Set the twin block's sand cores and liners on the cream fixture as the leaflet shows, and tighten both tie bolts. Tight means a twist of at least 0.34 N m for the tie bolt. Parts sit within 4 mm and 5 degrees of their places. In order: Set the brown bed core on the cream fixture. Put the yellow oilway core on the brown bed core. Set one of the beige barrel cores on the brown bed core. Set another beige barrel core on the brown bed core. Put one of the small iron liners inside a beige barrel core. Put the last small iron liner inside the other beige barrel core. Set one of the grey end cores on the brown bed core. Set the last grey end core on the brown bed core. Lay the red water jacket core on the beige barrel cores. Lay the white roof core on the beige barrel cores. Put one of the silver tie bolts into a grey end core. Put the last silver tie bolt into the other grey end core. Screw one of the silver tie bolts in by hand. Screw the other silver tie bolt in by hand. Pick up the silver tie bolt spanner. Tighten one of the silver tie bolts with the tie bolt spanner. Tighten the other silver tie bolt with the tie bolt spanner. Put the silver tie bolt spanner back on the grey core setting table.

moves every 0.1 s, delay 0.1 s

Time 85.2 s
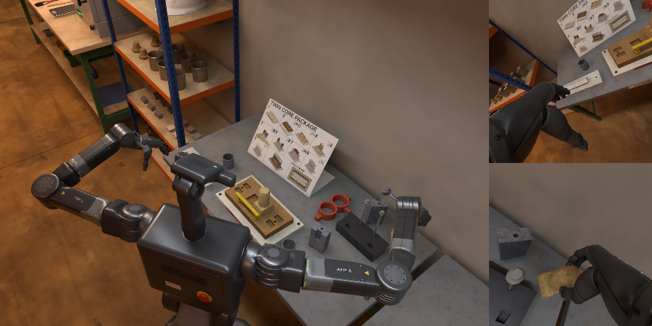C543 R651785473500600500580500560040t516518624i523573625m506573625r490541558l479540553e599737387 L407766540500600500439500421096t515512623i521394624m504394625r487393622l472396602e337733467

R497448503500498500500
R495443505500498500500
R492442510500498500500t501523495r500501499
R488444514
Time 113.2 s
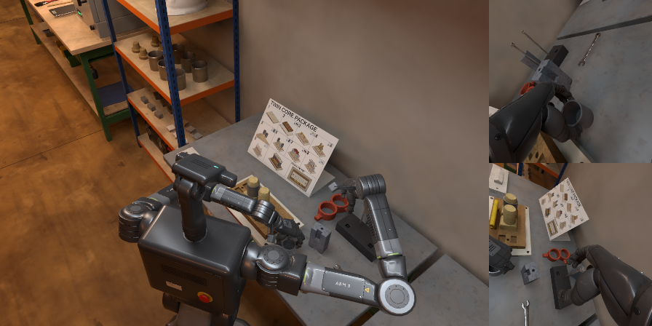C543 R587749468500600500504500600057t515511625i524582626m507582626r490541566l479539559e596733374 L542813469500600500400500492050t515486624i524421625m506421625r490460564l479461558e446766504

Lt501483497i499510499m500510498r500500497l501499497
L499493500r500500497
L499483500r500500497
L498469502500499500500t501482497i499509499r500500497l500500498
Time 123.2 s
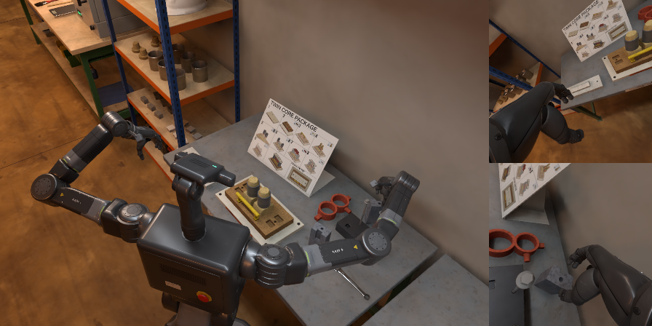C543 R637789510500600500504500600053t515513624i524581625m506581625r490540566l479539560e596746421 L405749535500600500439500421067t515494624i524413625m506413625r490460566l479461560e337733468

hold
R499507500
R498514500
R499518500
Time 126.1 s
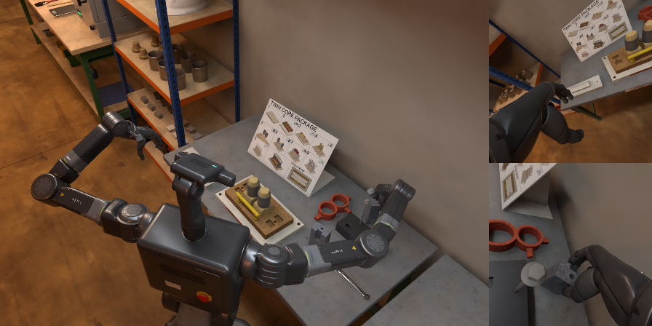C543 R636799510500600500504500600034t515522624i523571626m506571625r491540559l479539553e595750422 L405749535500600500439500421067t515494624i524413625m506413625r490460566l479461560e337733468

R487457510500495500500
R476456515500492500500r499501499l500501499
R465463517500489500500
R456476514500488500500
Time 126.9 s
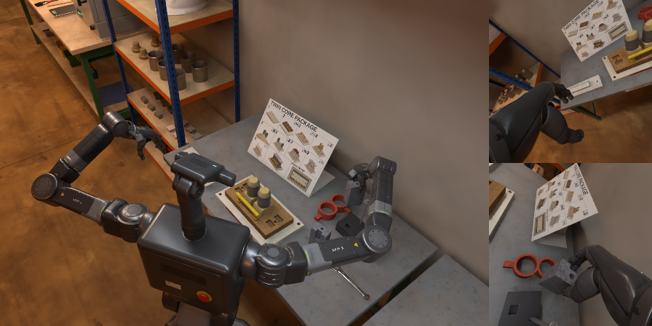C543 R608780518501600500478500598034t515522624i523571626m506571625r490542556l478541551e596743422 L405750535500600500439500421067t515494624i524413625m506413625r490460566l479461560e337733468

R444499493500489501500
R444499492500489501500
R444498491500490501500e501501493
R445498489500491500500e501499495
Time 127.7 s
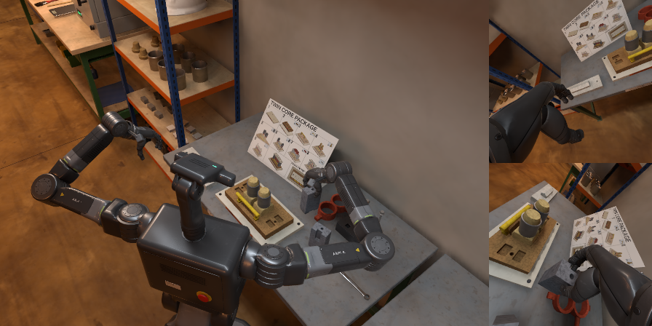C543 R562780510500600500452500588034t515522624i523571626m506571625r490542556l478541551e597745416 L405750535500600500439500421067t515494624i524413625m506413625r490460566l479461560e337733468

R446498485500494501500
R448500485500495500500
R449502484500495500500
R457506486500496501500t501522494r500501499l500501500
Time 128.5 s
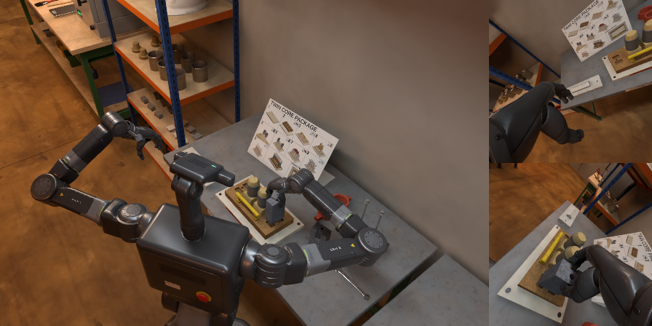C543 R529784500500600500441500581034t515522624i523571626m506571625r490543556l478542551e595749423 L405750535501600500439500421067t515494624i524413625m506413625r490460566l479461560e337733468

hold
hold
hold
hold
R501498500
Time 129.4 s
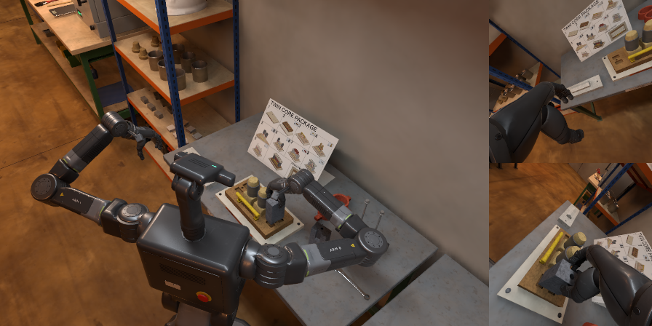C543 R529785500500600500441500581034t515522624i523571626m506571625r490543556l478542551e594749423 L405749535501600500439500421067t515494624i524413625m506413625r490460566l479461560e337733468

hold
R501500498500499500500
R502502498501499500500
R502503498
R501503498
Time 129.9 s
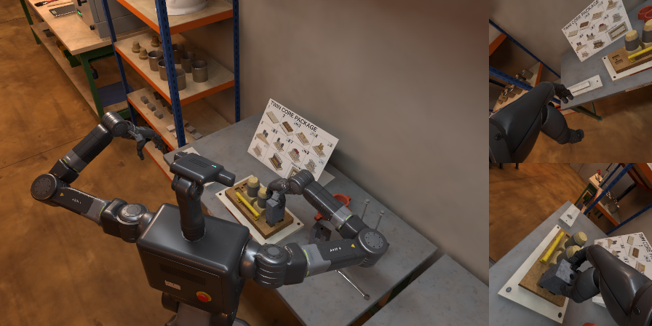C543 R529785500500600501440499580034t515522624i523571626m506571625r490543556l478542551e595749422 L405750535501600500439500421067t515494624i524413625m506413625r490460566l479461560e337733468

R501504498
R501504499
R501503500
R500503500
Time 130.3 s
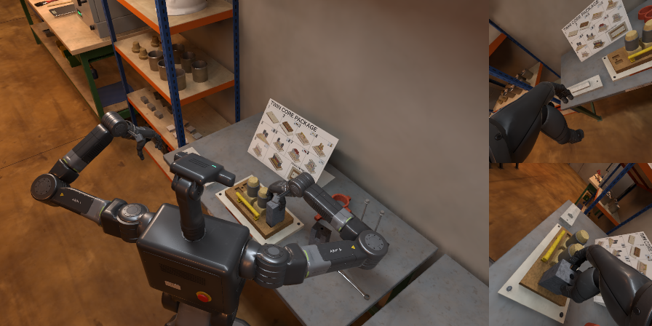C543 R529788500500600501440499580034t515522624i523571626m506571625r490543556l478542551e595750421 L405749535501600500439500421067t515494624i524413625m506413625r490460566l479461560e337733468

R500504499e501500498
R500504499e500499500
Re501499499
hold
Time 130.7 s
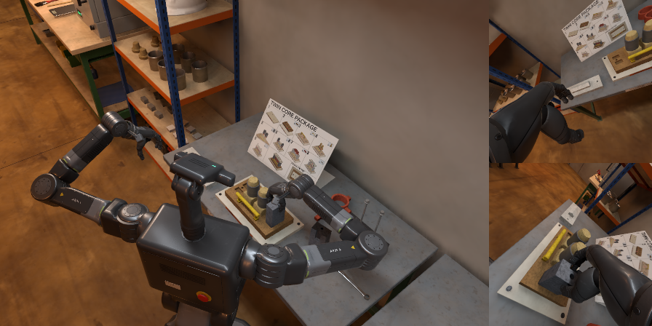C543 R529790500499600501440499580034t515522624i523571626m506571625r490543556l478542551e595751421 L405749535501600500439500421067t515494624i524413625m506413625r490460566l479461560e337733468

hold
R501498500
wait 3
R500500499t501518496i500491498m499490497
Rt500508499i500496499m500496499
Rt500499500i500501500m500501500
Ri500501500
Rt500499500i500502500m500502500
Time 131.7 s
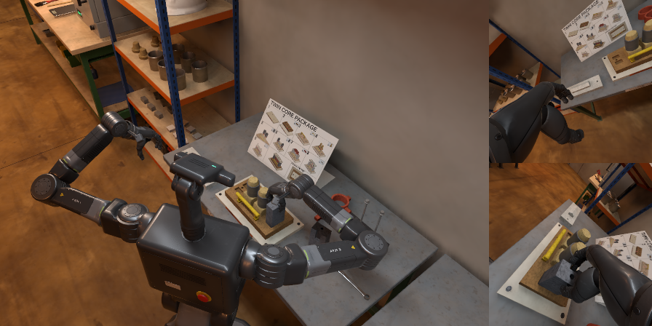C543 R529790500500600501440499580037t514520625i523572626m506572626r490543556l478542551e595751421 L405749535501600500439500421067t515494624i524413625m506413625r490460566l479461560e337733468

Rt500498500i500502500m500502500
Rt500496500i500505500m500505500r500500501
R501499500t501493500i500507500m500507500r500499502l500499501
Rt501496500i500505500m500505500r500498506l501498505
Rr500499504l500498504
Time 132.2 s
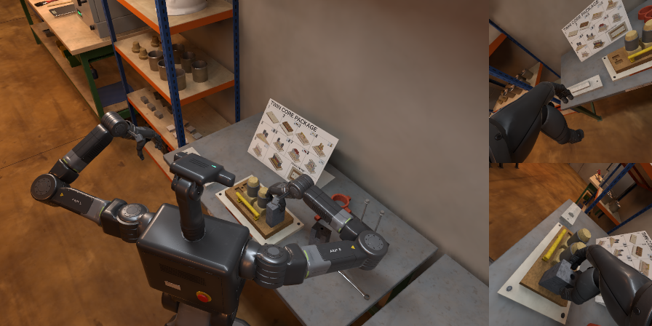C543 R529790500500600501440499580048t515515625i523578626m506577626r490542557l478541551e595751421 L405749535501600500439500421067t515494624i524413625m506413625r490460566l479461560e337733468

Rm500502500r500499506l501498506
R501492500r500499505
R500484499r500499505l501500504
R500477499r500500502l500500502
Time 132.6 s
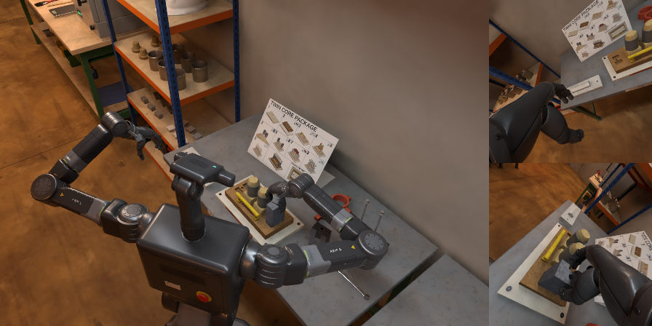C543 R529788500499600501440499580050t515514624i523579626m506579626r490540564l479539558e595750421 L405749535501600500439500421067t515494624i524413625m506413625r490460566l479461560e337733468

R501473499r500500501
R507467496500502500500
R513462491500506500500
R522461485500511500500
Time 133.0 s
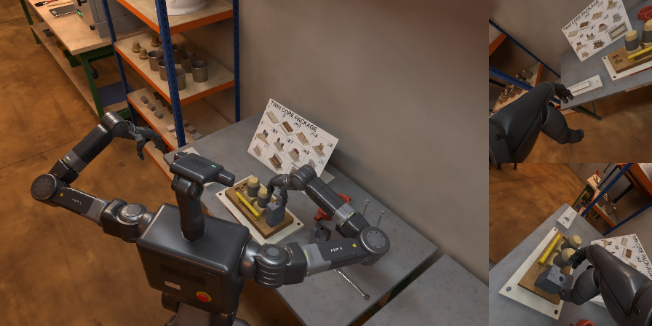C543 R531776499500600501442499582050t515514624i523579626m506580626r490540566l478539559e595746422 L405750535501600500439500421067t515494624i524413625m506413625r490460566l479461560e337733468

R531463480500514500500
R537468478500516500500
R540471478499517501500
R543476478499516500500
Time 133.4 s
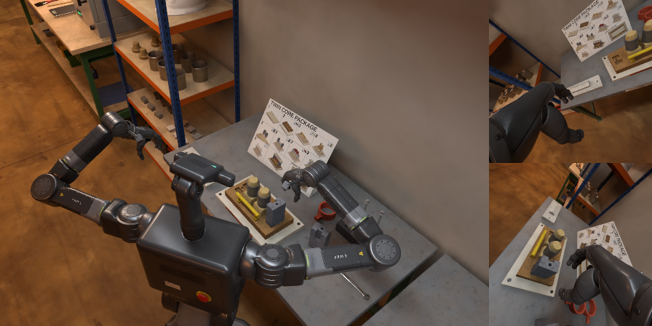C543 R544761491500600502460499592050t515514624i523579626m506580626r490540566l478539559e599739411 L405749535501600500439500421067t515494624i524413625m506413625r490460566l479461560e337733468

R545479478499514500500
R546483478499512500500
R547485478499511500500
R546486477500510500500
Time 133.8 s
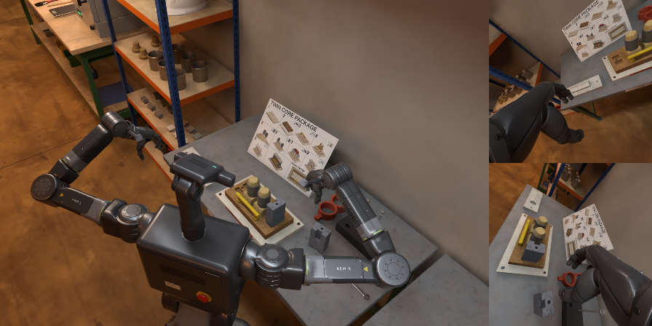C543 R562753481500600501479499598050t515514624i523579626m506580626r490540566l478539559e600736395 L405749535501600500439500421067t515494624i524413625m506413625r490460566l479461560e337733468

R545486477500509500500
R543488477499509499500
R539491479499510499500
R528498484499510500500
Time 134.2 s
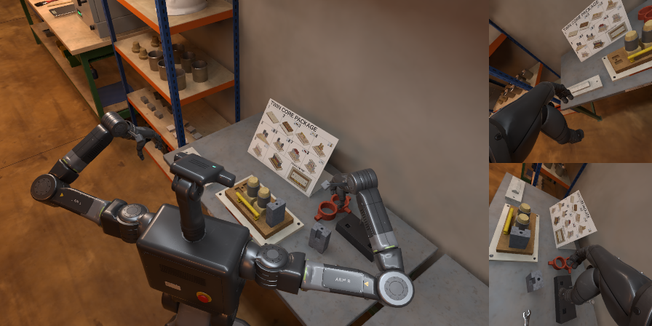C543 R581748472500600500493500600050t515514624i523579626m506580626r490540566l478539559e598733380 L405749535501600500439500421067t515494624i524413625m506413625r490460566l479461560e337733468

R517505491500508500500
R508506496500505500500
R502503500
hold
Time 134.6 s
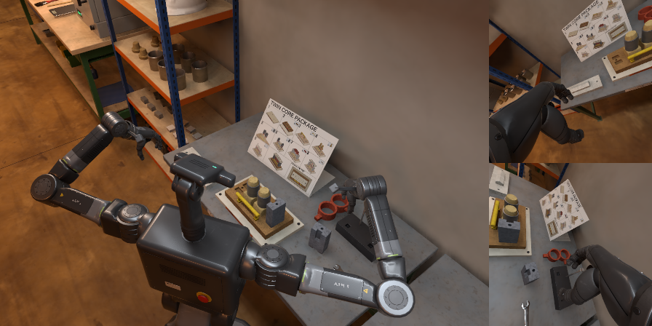C543 R587749468500600500503500600050t515514624i523579626m506580626r490540566l478539559e596733373 L405749535501600500439500421067t515494624i524413625m506413625r490460566l479461560e337733468

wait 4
R500500501
hold
hold
hold
B500500498
B502502488
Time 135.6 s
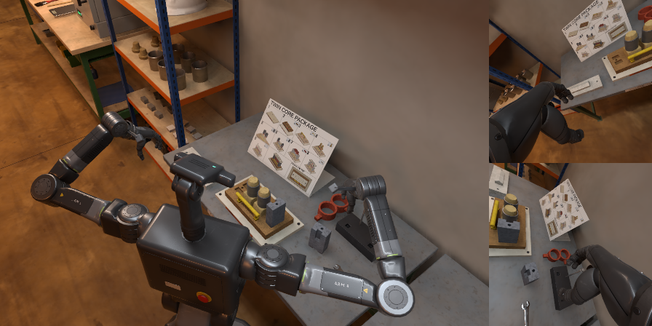C543 R587749468500600500503500600050t515514624i523579626m506580626r490540566l478539559e596733373 L405749535501600500439500421067t515494624i524413625m506413625r490460566l479461560e337733468

B504506473
B505509458
B507511446
B509513437
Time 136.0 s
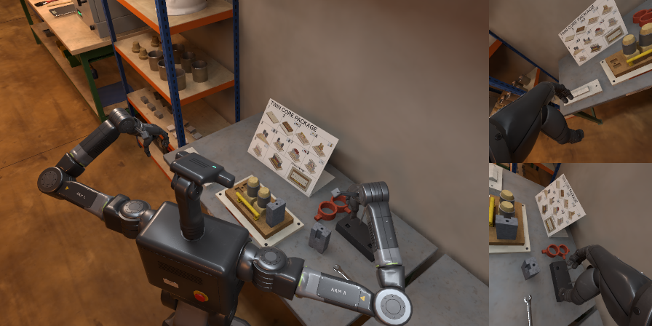C543 R590750460500600500510500599050t515514624i523579626m506580626r490540566l478539559e591733366 L413749540500600500433501426067t515494624i524413625m506413625r490460566l479461560e340733479

B509513433
R501500502 B510514430
B509513433
B508512440
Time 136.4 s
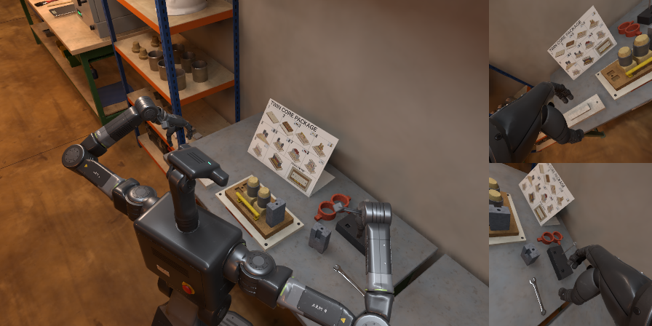C543 R592749440500600500530500595050t515514624i523579626m506580626r490540566l478539559e575733347 L435749555501600500419500441067t515494624i524413625m506413625r490460566l479461560e352733509

B507510450
B505507463
B503504479
hold
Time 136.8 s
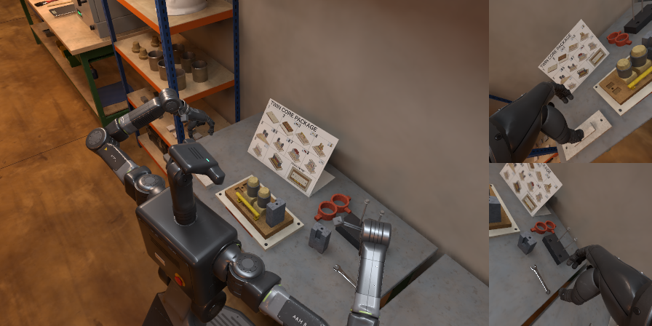C543 R592749425500600500545500589050t515514624i523579626m506580626r490540566l478539559e560733335 L454750562500600500411500454067t515494624i524413625m506413625r490460566l479461560e365733529

hold
hold
hold
hold
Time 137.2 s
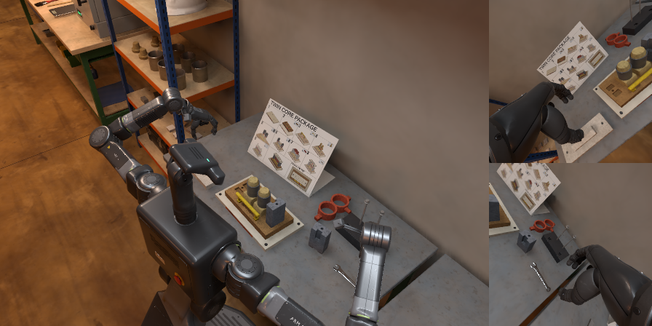C543 R592749423500600500546500589050t515514624i523579626m506580626r490540566l478539559e559733334 L456749562500600500411500455067t515494624i524413625m506413625r490460566l479461560e366733531

hold
L506494497500503500500t500503500i500496500m500496500
L514490492500506500500t500507500i500492500m500492500
L527496484500508500500
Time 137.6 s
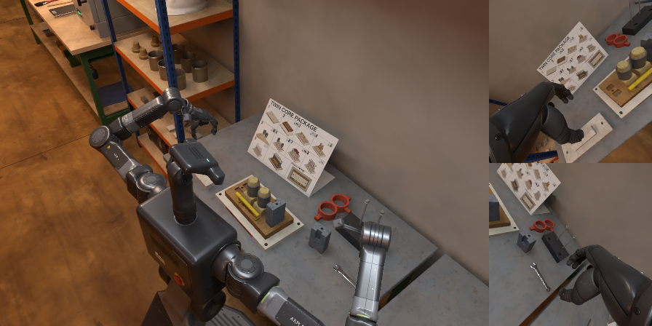C543 R592749424500600500546500589050t515514624i523579626m506580626r490540566l478539559e559733334 L457749562501600500410500456068t515494624i524412625m506412625r490460566l479461560e367733532

L539505477500509500500
L547511472500510500500
L548513471500510500500
L549512471500511500500
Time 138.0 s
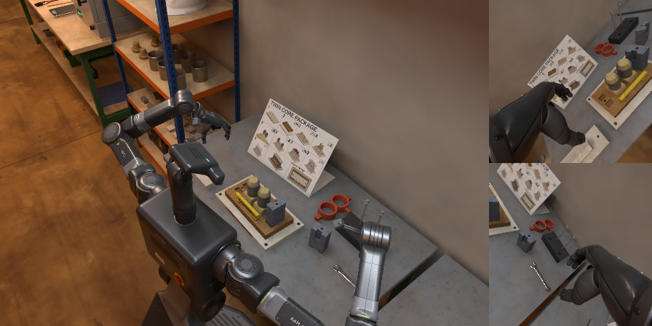C543 R592749423500600500546500589050t515514624i523579626m506580626r490540566l478539559e559733334 L471749553501600500405501468081t515501624i524405625m506405625r490460566l479461560e378735540

L549509472500512500500e546505520
L551506471500514500500
L550504471500514500500
L550504471500515500500
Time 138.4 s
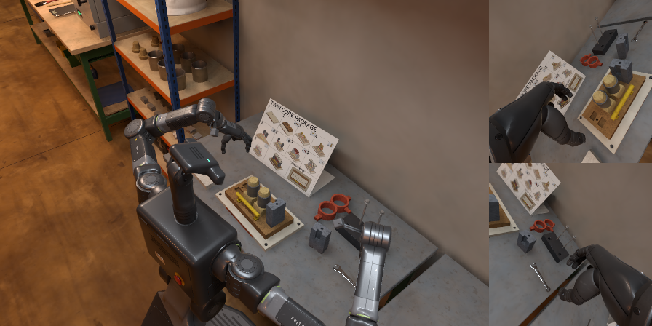C543 R592749424500600500546500589050t515514624i523579626m506580626r490540566l478539559e559732334 L492754541500600500401500485081t515501624i524405625m506405625r490460566l479461560e398737548

L549503470500516499500
L548503469500516499500
L547503469500516499500e553500499
L546504468500516500500e551499496
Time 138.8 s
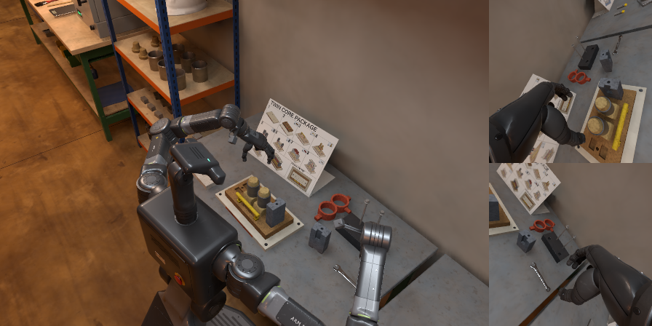C543 R592750424500600500546500589050t515514624i523579626m506580626r490540566l478539559e559732334 L513755528500600500400500508081t515501624i524405625m506405625r490460566l479461560e421739552

L546506466500517499500
L544510465500516499500
L542513464500515499500
L540516465500514500500
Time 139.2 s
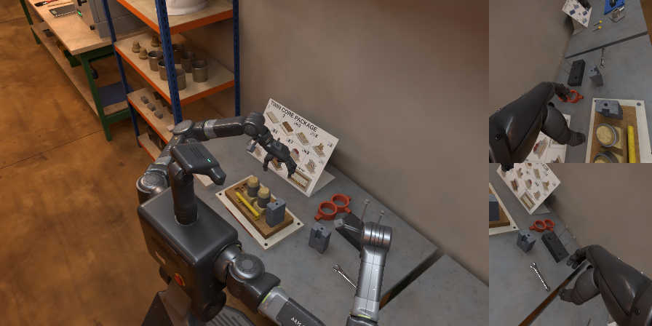C543 R593750423500600500546500589050t515514624i523579626m506580626r490540566l478539559e559733334 L533758514500600500405500532081t515501624i524405625m506405625r490460566l479461560e444740548

L539519464500513499500
L538521464500512499500
L536523464500510499500e538507476
L536526464500509499500
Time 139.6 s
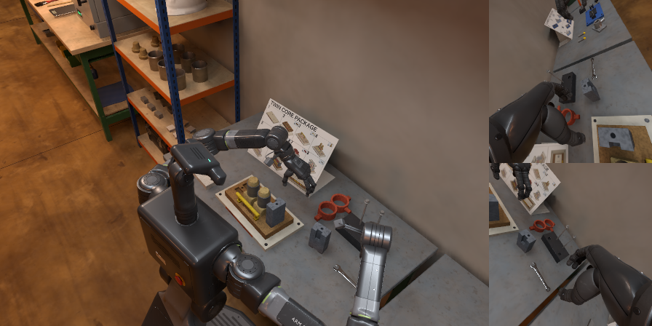C543 R593750424500600500546500589050t515514624i523579626m506580626r490540566l478539559e559733334 L550766499499600500413499549081t515501624i524405625m506405625r490460566l479461560e462744540

L535528465500509499500
L533530467500508499500
L530532469500508499500
L523531476500507499500e522509474
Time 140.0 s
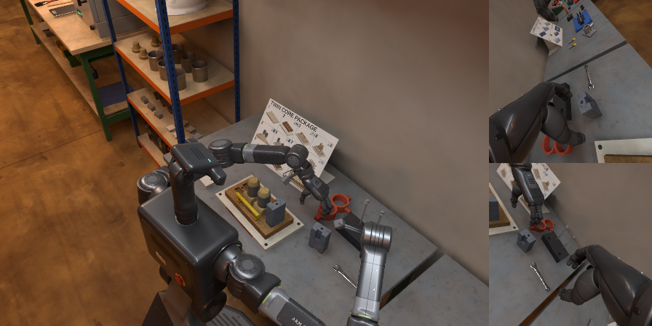C543 R593750424500600500546500589050t515514624i523579626m506580626r490540566l478539559e559733334 L565778484499600500420499560081t515501624i524405625m506405625r490460566l479461560e477748528

L514526485500505499500e513502484
L505515494e507498493
L500505499500501499500
hold
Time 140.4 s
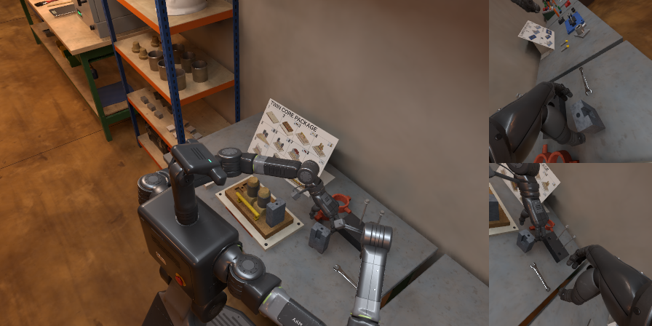C543 R593750423500600500546500589050t515514624i523579626m506580626r490540566l478539559e559733335 L573789476499600500425499566081t515501624i524405625m506405625r490460566l479461560e484750520

hold
hold
hold
hold
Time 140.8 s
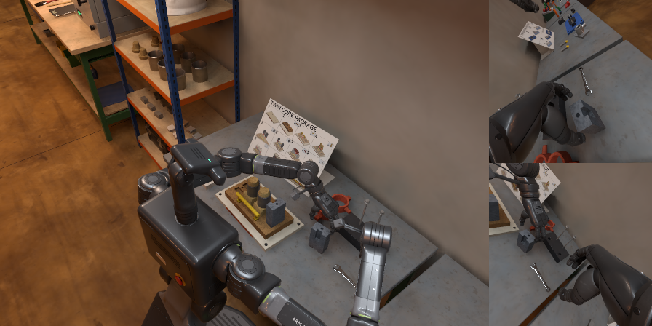C543 R593750424500600500546500589050t515514624i523579626m506580626r490540566l478539559e559733334 L573789477500600500425500567081t515501624i524405625m506405625r490460566l479461560e484750520

L498498501
hold
hold
hold
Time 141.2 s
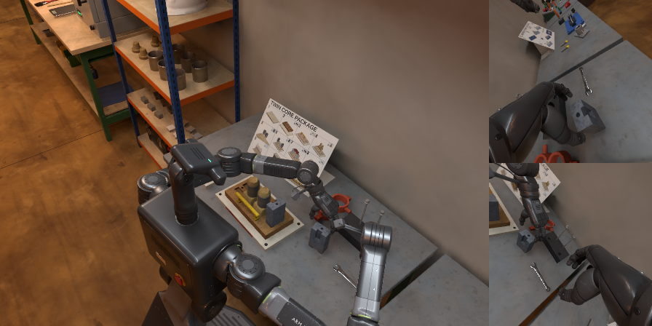C543 R593750424500600500546500589050t515514624i523579626m506580626r490540566l478539559e559733334 L573789477500600500425500567081t515501624i524405625m506405625r490460566l479461560e483750520

L499506500e500498500
L499514499e499497501
L498518500e500497501
L498516501e501498500
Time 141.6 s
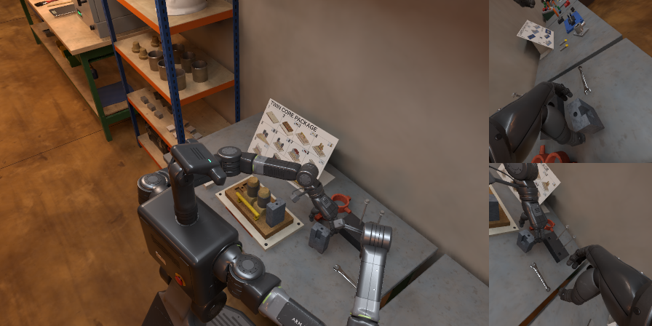C543 R593750424500600500546500589050t515514624i523579626m506580626r490540566l478539559e559733334 L573793477500600500425500567081t515501624i524405625m506405625r490460566l479461560e483749521

L499516501e500501499
L499514500
L498509499
hold
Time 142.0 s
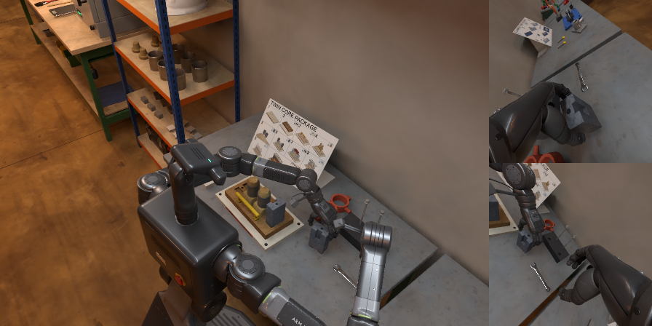C543 R593750424500600500546500589050t515514624i523579626m506580626r490540566l478539559e559733334 L573800477500600500425500567081t515501624i524405625m506405625r490460566l479461560e483749521

hold
Lt500496500i499504500m500503500
Lt500494500i499507500m500505500
Lt500494500m500505500
Lt500494500i500506500m500505500
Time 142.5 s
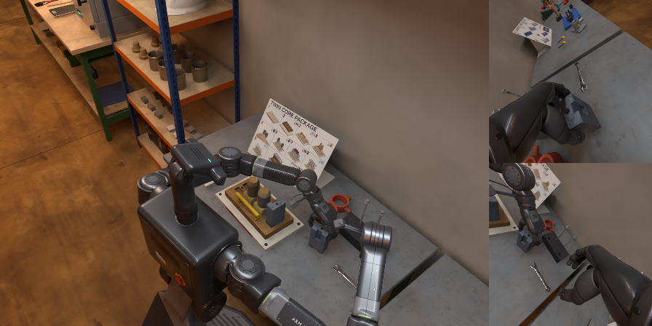C543 R593750424500600500546500589050t515514624i523579626m506580626r490540566l478539559e559733334 L572800477500600500425500567073t515497624i523410625m506409625r490460566l479461560e483750521

Lt500494500i500502500m500505500
L499499501t500495500m500505500
Lt500495500m500500501
Lt500493500i500506500m500503500r500500499l500500499
Lt500485499i500510500m500508499r500500497l500500497
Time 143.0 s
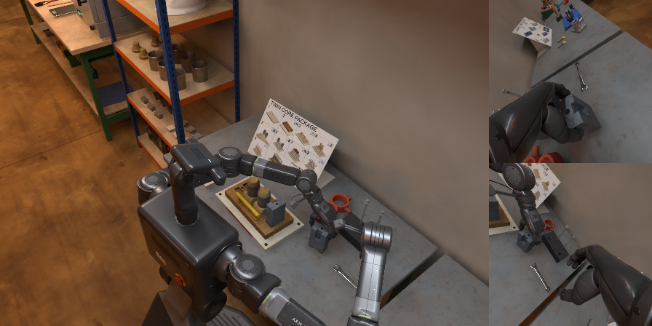C543 R593750423500600500546500589050t515514624i523579626m506580626r490540566l478539559e559733334 L573800477500600500425500567066t515492624i524411625m506411626r490460566l479461560e483750521

Lt501478498i499514500m500513498
Lr500500497
Lt501478498i499514500r500500497l501500498
Lm499512498l501499498
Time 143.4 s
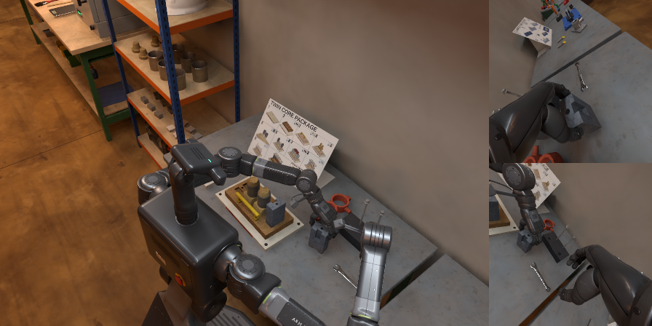C543 R593750424500600500546500589050t515514624i523579626m506580626r490540566l478539559e559733334 L573800477500600500425500567063t515491624i524413625m507413625r490460563l479460557e483750521

Lr500500497l501499498
Lr500500497l500500498
hold
L498493500500499500500t501477497r500499497l500500498
L498482500
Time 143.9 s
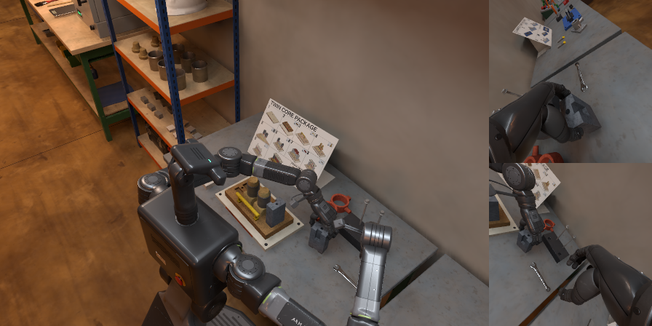C543 R593750424500600500546500589050t515514624i523579626m506580626r490540566l478539559e559733334 L573800477500600500425500567063t515491624i524413625m506413625r491460559l479460554e483750521

L498466502500497499500
L497452504500495499500r499499499l500499499
L493445509500493500500e497468509
L490443514500492500500e493467511
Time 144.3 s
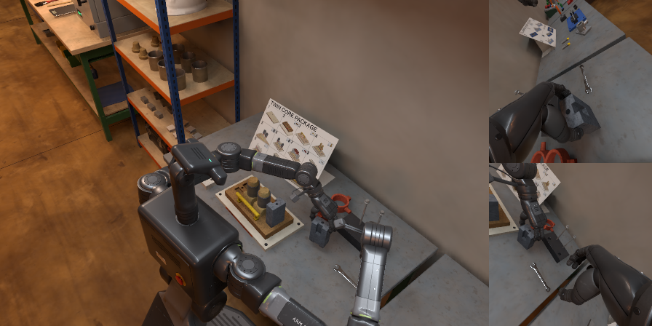C543 R593750424500600500546500589050t515514624i523579626m506580626r490540566l478539559e559733335 L572789478500600500423500563063t515491624i524413625m506413625r491459557l479459552e482744523

L487446520500492500500r500499499l500499499e487469514
L483449525500491500500e483472516
L478455529499490500500e479474518
L474457532500489500500
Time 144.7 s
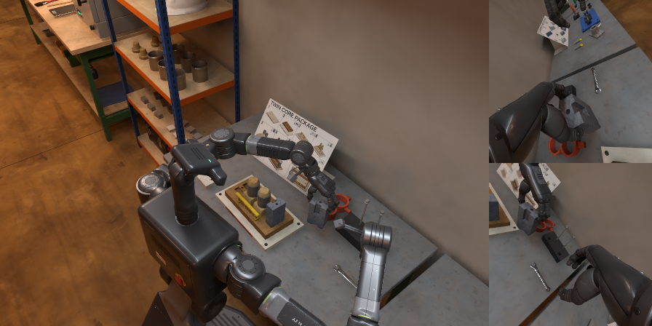C543 R593750424500600500546500589050t515514624i523579626m506580626r490540566l478539559e559733335 L567768485500600500416500554063t515491624i524413625m506413625r490458556l478458551e477732529

L469461533500488500500
L465466531500487500500
L460468530500485500500
L457472528500483501500e459482518
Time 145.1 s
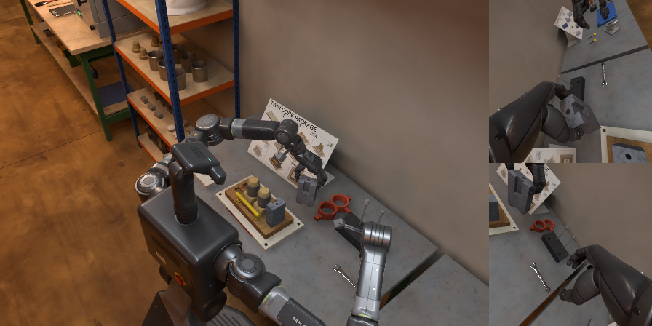C543 R593750424500600500546500589050t515514624i523579626m506580626r490540566l478539559e559732334 L555752499500600500407500538063t515491624i524413625m506413625r490458556l478458551e463723539

L455477529500481501500e457484516
L455483530500481501500e456488514
L455488533500481500500e453493513
L456494536500481500500e454496510
